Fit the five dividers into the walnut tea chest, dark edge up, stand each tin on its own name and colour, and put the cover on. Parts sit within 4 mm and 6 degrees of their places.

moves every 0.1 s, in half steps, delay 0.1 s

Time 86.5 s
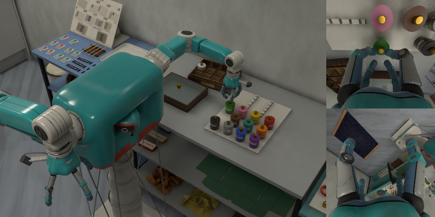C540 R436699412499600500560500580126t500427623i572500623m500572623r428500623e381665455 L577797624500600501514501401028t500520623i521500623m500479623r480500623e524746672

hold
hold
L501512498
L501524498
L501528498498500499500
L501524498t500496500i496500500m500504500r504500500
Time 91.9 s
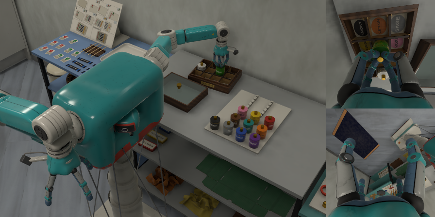C540 R436699412499600500560500580126t500427623i572500623m500572623r428500623e381665455 L573798694502600501514501401010t500511623i512500623m500488623r488500622e501748680

L499508502
L498510501
L498510499
L500508500
L500508500
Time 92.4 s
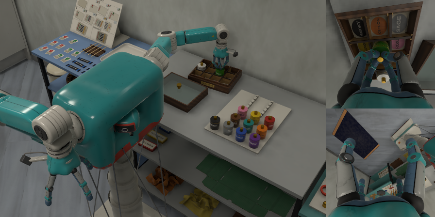C540 R436699412499600500560500580126t500427623i572500623m500572623r428500623e381665455 L573801694502600501514501401010t500511623i512500623m500488623r488500622e501749679

L500510500
L500510500
L500508500
L500508500
L500504500
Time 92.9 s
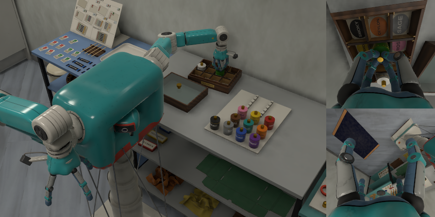C540 R436699412499600500560500580126t500427623i572500623m500572623r428500623e381665455 L573804694502600501514501401010t500511623i512500623m500488623r488500622e501750679

L500500500t500487493i480501488m501520488r518501490
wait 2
Lt500493496i488500494m501512494r510500495
Lt500499500i499500500m500501500r501500500
L500498500t500501500i501500500m500499500r499500500
L500496500t500502500i502500500m500498500r498500500
L500488500t500503499i503500499m500497499r497500499
L501478496t500507499i507500499m500493499r493500499
L503472482t500506500m500494500r493500500
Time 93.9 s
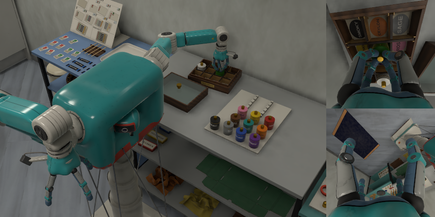C540 R436699412499600500560500580126t500427623i572500623m500572623r428500623e381665455 L573803694502600501514501401017t500515623i515500623m500485623r485500623e501749679

L507474467500502500500i504500500r495500500
L511478449r498500500
L513482435r499500500e511506497
L516486422499500502500r500500501e520510493
L519490410499502502500
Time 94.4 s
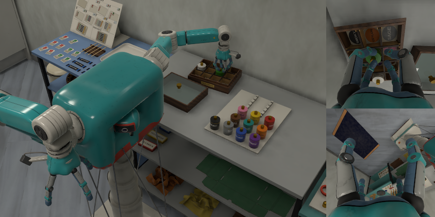C540 R436699412499600500560500580126t500427623i572500623m500572623r428500623e381665455 L576797682502600501513501401028t500520623i520500623m500480623r479500622e503749679

L521494402
L520496398499502502500
L521496396
L523498396
L523498396500502500500
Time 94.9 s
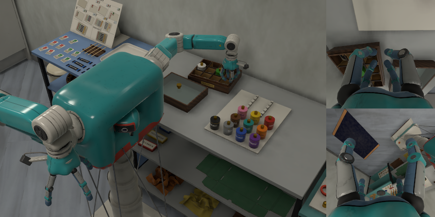C540 R436699412499600500560500580126t500427623i572500623m500572623r428500623e381665455 L581796658501600501512501401028t500520623i520500623m500480623r479500623e511750676

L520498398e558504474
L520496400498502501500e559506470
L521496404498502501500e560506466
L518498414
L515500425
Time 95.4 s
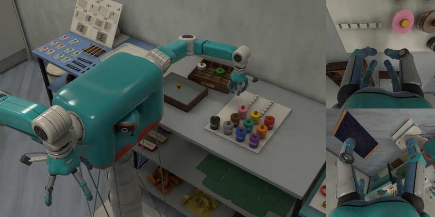C540 R436699412499600500560500580126t500427623i572500623m500572623r428500623e381665455 L588796628500600501510501401028t500520623i520500623m500480623r480500623e530751668

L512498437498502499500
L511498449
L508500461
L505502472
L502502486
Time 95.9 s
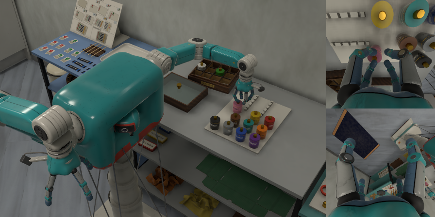C540 R436699412499600500560500580126t500427623i572500623m500572623r428500623e381665455 L591797614500600501509501400028t500520623i520500623m500480623r480500623e538751662

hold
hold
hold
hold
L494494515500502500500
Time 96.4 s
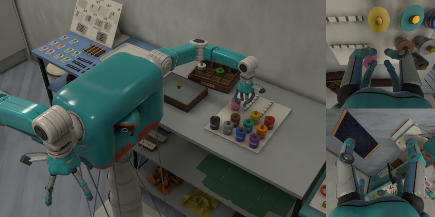C540 R436699412499600500560500580126t500427623i572500623m500572623r428500623e381665455 L591797613501600501510500400028t500520623i520500623m500480623r480500623e539752661

L490492530
L485492544500504500500
L481496551500506500500
L481498549
L485500544500504500500
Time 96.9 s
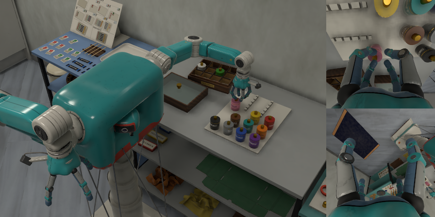C540 R436699412499600500560500580126t500427623i572500623m500572623r428500623e381665455 L588797622501600500506500400028t500520623i520500623m500480623r480500623e532750666

L487502534
L490504522
L495502511
hold
hold
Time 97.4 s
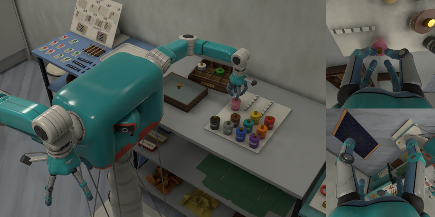C540 R436699412499600500560500580126t500427623i572500623m500572623r428500623e381665455 L585797629500600500505500400028t500520623i520500623m500480623r480500623e526750670

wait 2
L501510502502500501500
L503522505
L503526503e497520495
L499526502t500496500i496500500m500504500r505500500e497518495
L498520499t500495500m500505500e497514497
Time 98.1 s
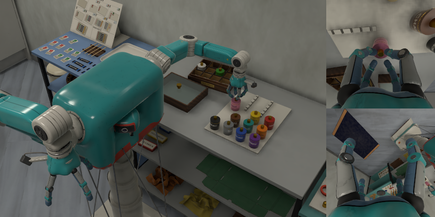C540 R436699412499600500560500580126t500427623i572500623m500572623r428500623e381665455 L586802629500600501505501400027t500520623i520500623m500480623r480500623e526752669

L500514500t500495500i495500500m500505500r506500500e501506498
L500506500t500495500i495500500m500506500r506500500
Lt500495500i495500500m500506500r506500500
Lt500495500i495500500m500506500r506500500
Lt500499500i499500500m500502499r502500499
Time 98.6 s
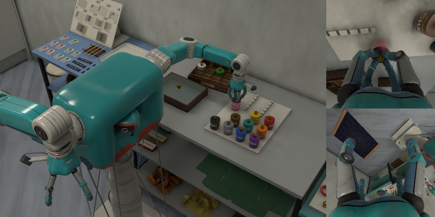C540 R436699412499600500560500580126t500427623i572500623m500572623r428500623e381665455 L586805629500600501505501400014t500513624i514500623m500486624r487500624e526753669

Lt500494497i492500496m500509495r510500495
Lt500489493i485500491m500516490r517500490
Lt500486491i480500488m500521487r521500487
Lm500520488
L500490500i482500489
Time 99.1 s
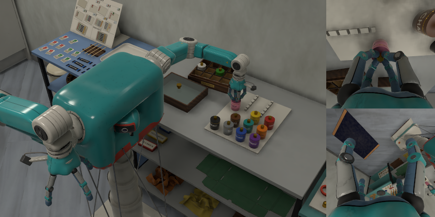C540 R436699412499600500560500580126t500427623i572500623m500572623r428500623e381665455 L586805629500600501505501400011t500512623i512500623m500488623r489500623e526753669

L500476500t500487493
L500458500
L500442500
L496430509e502462509
L490422524e489450518
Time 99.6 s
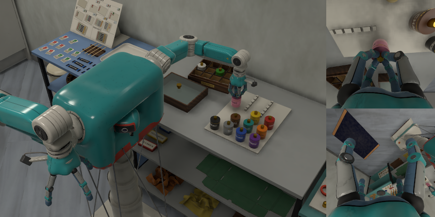C540 R436699412499600500560500580126t500427623i572500623m500572623r428500623e381665455 L586796629500600501505501400011t500512623i512500623m500488623r489500623e526747671

L481432549e471452525
L473454574e448466532
L466476590
L465490596500500500500
L464496598
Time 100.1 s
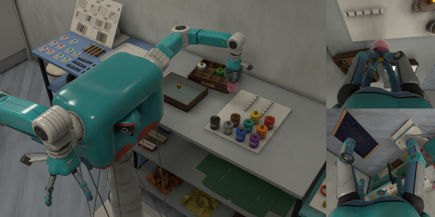C540 R436699412499600500560500580126t500427623i572500623m500572623r428500623e381665455 L579783647500600501505501400010t500512623i512500622m500488623r489500623e513742678

L462498598500500500500
L465500594
L466504590
L470510583
L473514574501500498500
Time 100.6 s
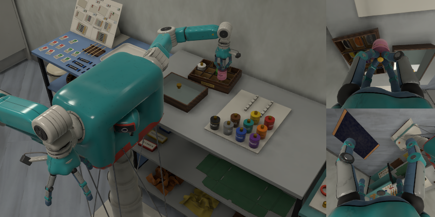C540 R436699412499600500560500580126t500427623i572500623m500572623r428500623e381665455 L569784672501600500505500400010t500512623i512500622m500488623r489500623e498744681

L480522555
L487530536e482520497
L494532517e493528494
L498528506
L500518500
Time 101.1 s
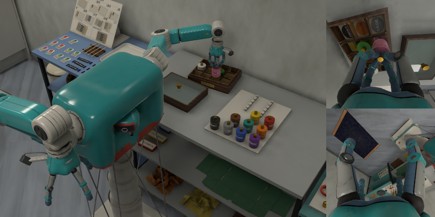C540 R436699412499600500560500580126t500427623i572500623m500572623r428500623e381665455 L565791682501600501505500400010t500512623i512500622m500488623r489500623e493749680

L501506498
hold
L500498500
hold
hold
L500498500499500502500
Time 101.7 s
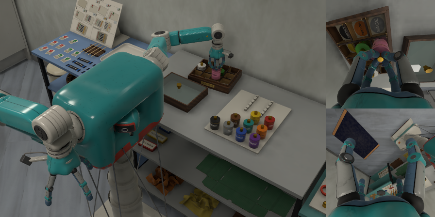C540 R436699412499600500560500580126t500427623i572500623m500572623r428500623e381665455 L565793682501600501505501400010t500512623i512500622m500488623r489500623e493749680

L500502500501500504500
L502504499501500504500
L502506501
L500510500
L498510499
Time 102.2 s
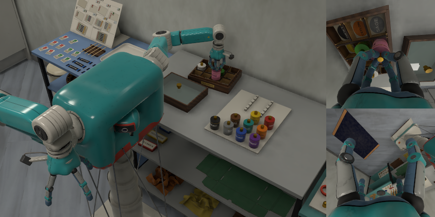C540 R436699412499600500560500580126t500427623i572500623m500572623r428500623e381665455 L566795682499600501505501400010t500512623i512500622m500488623r489500623e494749680

L500510500
L500508500
L500508500
L500510500
L500510500
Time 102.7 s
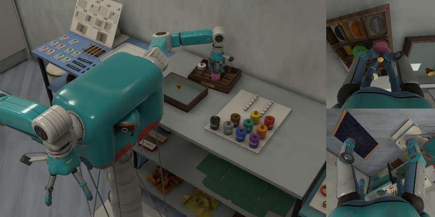C540 R436699412499600500560500580126t500427623i572500623m500572623r428500623e381665455 L565798682499600501505501400010t500512623i512500622m500488623r489500623e494751680

L500508500
L500508500
L500510500
L500510500
L500510500
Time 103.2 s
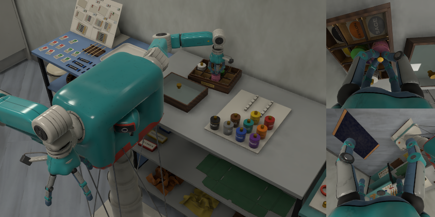C540 R436699412499600500560500580126t500427623i572500623m500572623r428500623e381665455 L566802682499600501505501400010t500512623i512500622m500488623r489500623e494752679

L498508499
L498508499
L500508500
L500506500
hold
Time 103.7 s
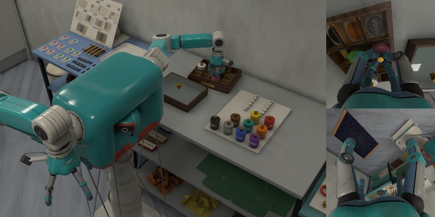C540 R436699412499600500560500580126t500427623i572500623m500572623r428500623e381665455 L566804682499600501505501400010t500512623i512500622m500488623r489500623e494753679

hold
L499500502t500493496i490500495m500511495r512500494
L499498502t500499500i499500500m500501500r501500500
Lt500501500i501500500m500499500r499500500
L500496500t500502500i502500500m500498500r498500500
L501486498t500503499i503500499m500497499r497500499
L500478494t500507499i507500499m500493499r492500499
L503474482t500506500i506500500m500494500
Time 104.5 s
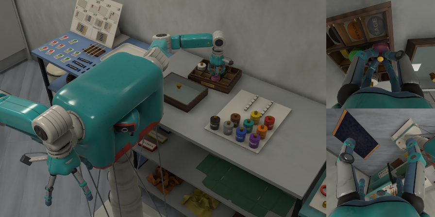C540 R436699412499600500560500580126t500427623i572500623m500572623r428500623e381665455 L566802682499600501505501400017t500516623i516500623m500485623r486500623e494752679

L504474468r495500500
L509476449i501500501
L511482433500502500500e520508495
L513488419
L516492407
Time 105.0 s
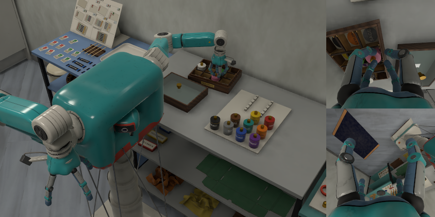C540 R436699412499600500560500580126t500427623i572500623m500572623r428500623e381665455 L568797669499600501504501400028t500521623i521500623m500480623r480500623e498752679

L518494399500502500500e545490495
L517494395e550474497
L517496395
L517498395498502499500
L517498395
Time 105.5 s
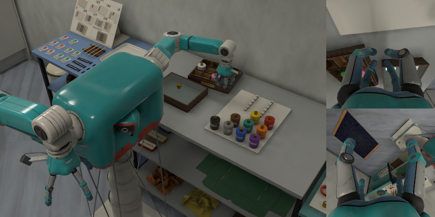C540 R436699412499600500560500580126t500427623i572500623m500572623r428500623e381665455 L573796642499600502503502400028t500521623i520500623m500480623r480500623e513749676

L517496395
L516496397
L515498403498502499500e573500459
L514498413e564504459
L514498423e556506461
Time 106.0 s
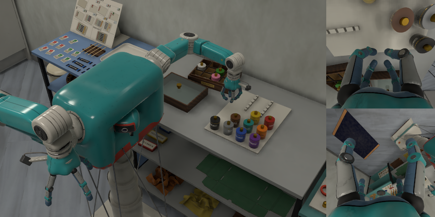C540 R436699412499600500560500580126t500427623i572500623m500572623r428500623e381665455 L578797614499600501501501400028t500521623i520500623m500480623r480500623e532748667

L510498437
L507500448500502500500
L506500460
L503502472
L502500486
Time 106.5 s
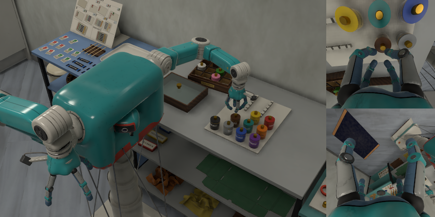C540 R436699412499600500560500580126t500427623i572500623m500572623r428500623e381665455 L580797600500600501500501400028t500521623i520500623m500480623r480500623e542750659

hold
hold
hold
hold
L498512499498500499500
L498524499499500498500
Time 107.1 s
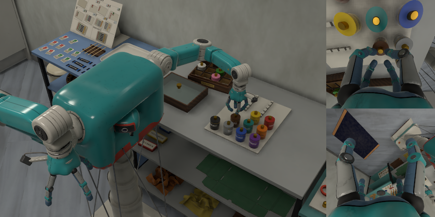C540 R436699412499600500560500580126t500427623i572500623m500572623r428500623e381665455 L581797599500600501501501400028t500521623i520500623m500480623r480500623e542751659

L499530502
L500526500t500496500i496500500m500504500r504500500
L500520500t500495500i495500500m500505500
L500514500t500495500i495500500m500505500r505500500
Lt500495500i494500500m500506500r505500500
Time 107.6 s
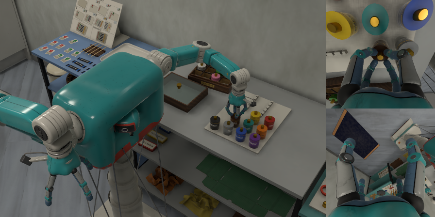C540 R436699412499600500560500580126t500427623i572500623m500572623r428500623e381665455 L581805599501600500500500400021t500517623i517500623m500483623r483500623e541754659

Lt500495500i494500500m500506500r505500500
Lt500495500i494500500m500506500r505500500
Lt500500499i499500499m500501499r505500500
Lt500496498i494500497m500506497r504500498
Lt500491495i486500492m500514492r511500493
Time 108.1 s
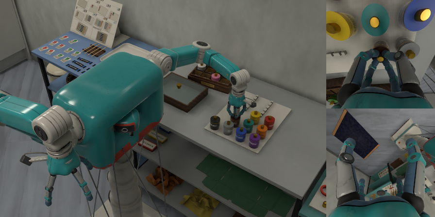C540 R436699412499600500560500580126t500427623i572500623m500572623r428500623e381665455 L581805599501600500500500400013t500514623i514500624m500487624r487500624e541754659

L498496499t500489495i483500491m500516492r514500492
L498484499m500515492
L499466502i485500492r513500493
L499446502
L499432504t500490494i484500491m500516491r514500492e505474505
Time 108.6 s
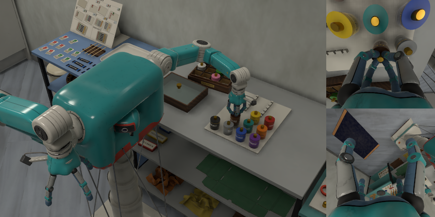C540 R436699412499600500560500580126t500427623i572500623m500572623r428500623e381665455 L580799599501600500501500400011t500512623i512500623m500488623r488500623e541750659

L495422519t500488494i482500490m500517490r516500491e498448516
L488424540t500487492i480500488m500519488r518500489e481428532
L479444567m500520488e453454548
L473470590i480500488e428488556
L471486602t500487493e415502557
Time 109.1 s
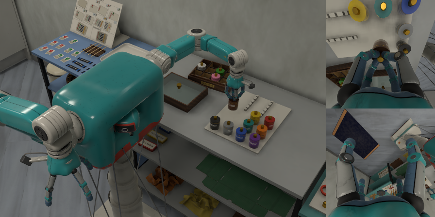C540 R436699412499600500560500580126t500427623i572500623m500572623r428500623e381665455 L577784609501600500500500400010t500512623i512500623m500488623r488500623e537740666

L471492604e413504550
L471494604e410504545
L471496604e412514535
L471498604e417520526
L471500604e420516521
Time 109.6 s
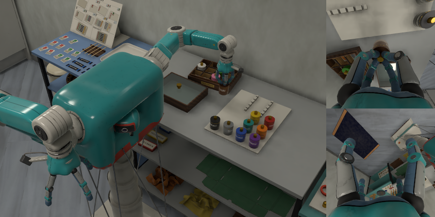C540 R436698412499600500560500580126t500427623i572500623m500572623r428500623e381665455 L568783640501600500500500400010t500512623i512500623m500488623r488500623e509743679

L470500602
L470498602
L471498602
L471500602
L472502600e452512500
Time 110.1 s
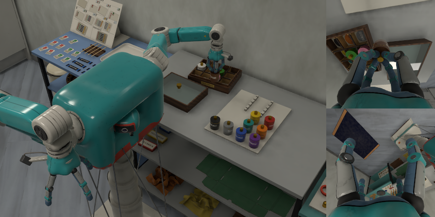C540 R436699412499600500560500580126t500427623i572500623m500572623r428500623e381665455 L560783667500600500500500400010t500512623i512500623m500488623r488500623e490745681

L471506596e459514498
L475512582
L480516571
L487526550
L492534529
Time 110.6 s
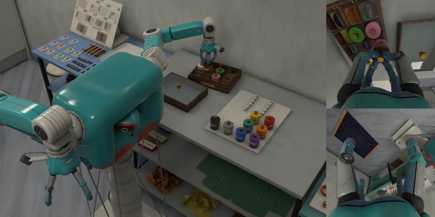C540 R436699412499600500560500580126t500427623i572500623m500572623r428500623e381665455 L553787688500600501500501400010t500512623i512500623m500488623r488500623e483747681

L497532512501500498500
L499524504
L500512500
hold
hold
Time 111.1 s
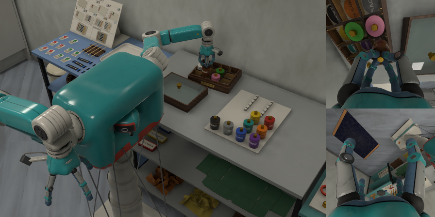C540 R436699412499600500560500580126t500427623i572500623m500572623r428500623e381665455 L553793690501600501500501400010t500512623i512500623m500488623r488500623e481749680

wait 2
L500500500
L501502498501500498500
L501504498
L501506498
L500510500
L500510500
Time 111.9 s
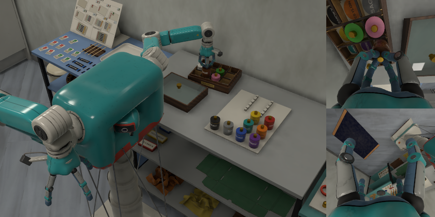C540 R436699412499600500560500580126t500427623i572500623m500572623r428500623e381665455 L553795689502600501500501400010t500512623i512500623m500488623r488500623e481750680

L500510500
L500508500
L499508502
L499510502
L500510500
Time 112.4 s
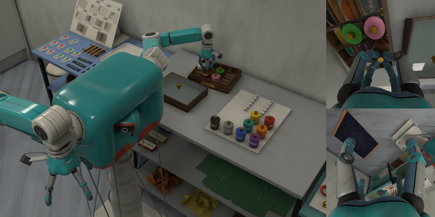C540 R436699412499600500560500580126t500427623i572500623m500572623r428500623e381665455 L553798689502600501500501400010t500512623i512500623m500488623r488500623e481751680

L501510498
L500508500
L500508500
L500510500
L500510500
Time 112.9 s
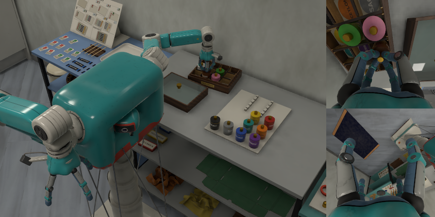C540 R436699412499600500560500580126t500427623i572500623m500572623r428500623e381665455 L553801689502600501500501400010t500512623i512500623m500488623r488500623e481752679

L500508500
L500508500
L500508500i480501488m501519489r518501489
L498504499i480501488m501519489r518501489
L498500499i480501488m501519489r518501489
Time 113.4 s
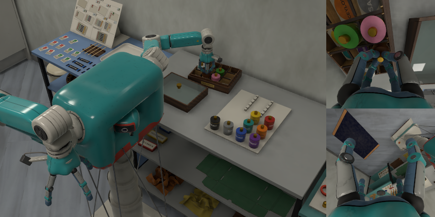C540 R436699412499600500560500580126t500427623i572500623m500572623r428500623e381665455 L553804689502600501500501400010t500512623i512500623m500488623r488500623e481754679

Li480501488m501519489r518501489
Li480501488m501519489r518501489
Lt500489494i483501490m501516491r515501491
Lt500496498i493500497m500506497r506500497
Lt500501500i501500500m500499500r499500500
L500496500t500502500i502500500m500498500r498500500
L500494500t500503500i503500500m500497500r497500500
L502486499t500504500i504500500m500496500r496500500e502504499
L503478495t500506500i506500500m500493500r494500500
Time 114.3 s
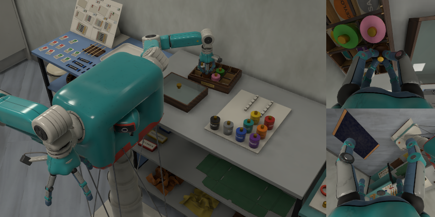C540 R436699412499600500560500580126t500427623i572500623m500572623r428500623e381665455 L553803689502600501500501400018t500516623i516500624m500485623r485500623e481754679

L510474484500498500500
L516474469
L527478451500498500500r498500500
L536484439500496500500
L544488425
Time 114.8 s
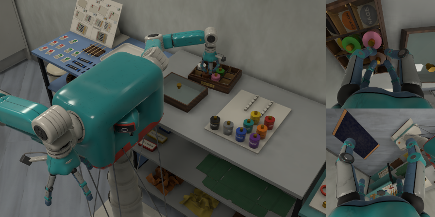C540 R436699412499600500560500580126t500427623i572500623m500572623r428500623e381665455 L559797679502600501502501400028t500521623i520500624m500479623r480500623e487753679

L549490416499496502500
L553494408499496502500
L556496405500496500500e574490492
L556496403498496499500e579482490
L554496404498496499500
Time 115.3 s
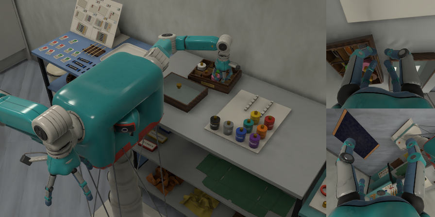C540 R436699412499600500560500580126t500427623i572500623m500572623r428500623e381665455 L574797655501600501506501400028t500521623i521500624m500479623r480500623e505751678

L556498405500496500500
L556498405499496502500
L556496405498496501500
L554496404498496499500e584500454
L554496404498496499500e582504447
